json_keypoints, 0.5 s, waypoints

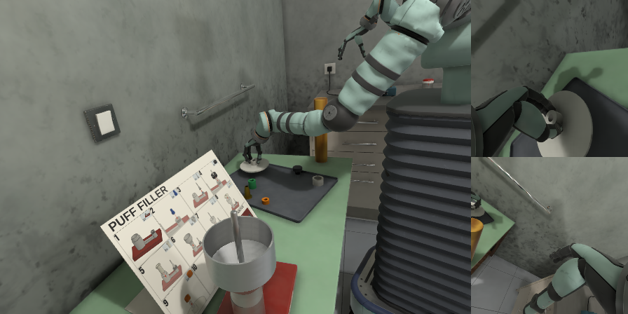R 378 -224 398, 0 0 -100, 100 0 0, 81, tips 13 -10 103, 18 89 104, 3 90 105. L 588 224 62, 0 0 -100, -100 -4 0, 21, tips 13 -23 104, 18 -57 105, 3 -57 105. Base. Camera -59 957 489, 66 -65 -38, -73 -67 -13
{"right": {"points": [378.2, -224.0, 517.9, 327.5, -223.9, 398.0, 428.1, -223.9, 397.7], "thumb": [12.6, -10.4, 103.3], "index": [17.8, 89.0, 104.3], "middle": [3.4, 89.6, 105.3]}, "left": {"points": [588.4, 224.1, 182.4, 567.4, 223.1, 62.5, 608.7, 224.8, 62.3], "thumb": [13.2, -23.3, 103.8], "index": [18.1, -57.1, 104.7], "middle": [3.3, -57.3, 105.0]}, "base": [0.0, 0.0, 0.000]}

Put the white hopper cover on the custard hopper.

{"right": {"points": [377.6, -223.3, 518.1, 327.0, -223.4, 398.3, 427.6, -223.5, 398.0], "thumb": [12.6, -10.3, 103.3]}, "left": {"points": [529.9, 298.3, 249.7, 517.2, 295.6, 129.7, 542.5, 300.4, 129.7], "thumb": [13.1, -31.8, 101.9], "index": [17.7, -49.6, 103.9], "middle": [3.3, -54.3, 104.0]}}
